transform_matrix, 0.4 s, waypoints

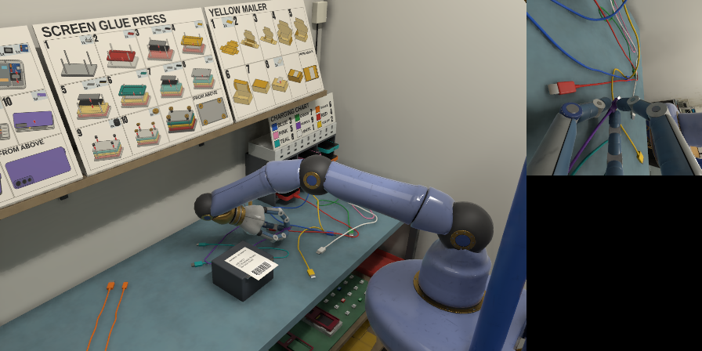R 536 19 40, -45 -76 -46, -86 24 44, 11, tips 0 -13 146, 11 7 144, -11 8 146. Base. Camera -132 875 759, 59 -67 -45, -75 -66 0
matrix: 0.227 -0.863 -0.451 0.536 -0.599 0.242 -0.764 0.019 0.768 0.444 -0.462 0.040; gripper: 0.011; thumb: 0.000 -0.013 0.146; index: 0.011 0.007 0.144; middle: -0.011 0.008 0.146
base: 0.000 0.000 0.000

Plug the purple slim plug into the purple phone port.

matrix: 0.137 -0.916 -0.377 0.515 -0.761 0.146 -0.632 0.015 0.634 0.373 -0.677 0.077; gripper: 0.000; thumb: 0.000 -0.008 0.144; index: 0.009 0.005 0.144; middle: -0.006 0.000 0.143
